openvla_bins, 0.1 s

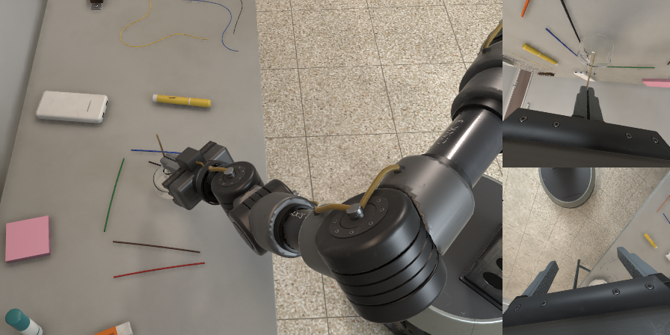R 206 -462 920, 1 53 85, -68 63 -39, 110. L -143 -10 950, -62 -23 75, -68 64 -36, 1. Camera 1658, -1 -53 -85

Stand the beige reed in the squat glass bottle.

128 128 128 128 128 128 255 128 129 130 128 128 128 0
